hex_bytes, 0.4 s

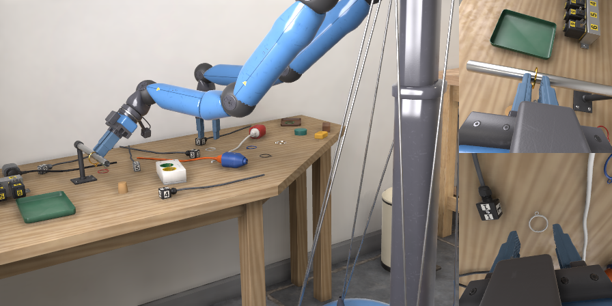R -100 518 2138, 0 100 0, 88 0 -48, 54. L -399 445 1707, -64 67 -38, -52 0 86, 16. Base. Camera 573, -1 27 96, 100 5 0

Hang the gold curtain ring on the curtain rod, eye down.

80281488E8008008006D08238077A5800800800D3C800800800
